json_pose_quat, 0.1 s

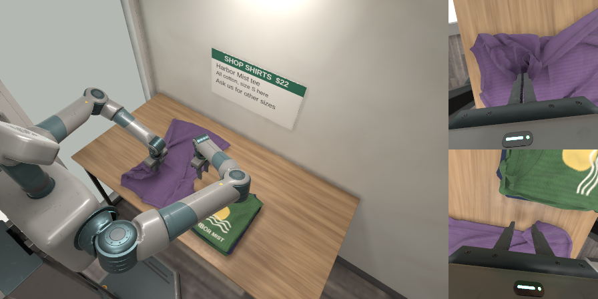R 631 -82 132, 0 1 -100, -100 0 0, 46. L 526 174 82, 0 24 -97, 100 -1 0, 4. Base. Camera 22 -584 1319, 53 33 -78, 56 -82 4
{"right": {"position": [0.631, -0.082, 0.132], "rotation": [0.002, -0.709, 0.705, 0.003], "gripper": 0.046}, "left": {"position": [0.526, 0.174, 0.082], "rotation": [0.086, -0.705, -0.699, -0.085], "gripper": 0.004}, "base": [0.000, 0.000, 0.000]}

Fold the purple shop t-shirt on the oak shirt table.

{"right": {"position": [0.631, -0.082, 0.131], "rotation": [0.001, -0.709, 0.705, 0.003]}, "left": {"position": [0.522, 0.169, 0.082], "rotation": [0.086, -0.708, -0.696, -0.084], "gripper": 0.000}, "base": [0.004, 0.001, 0.006]}
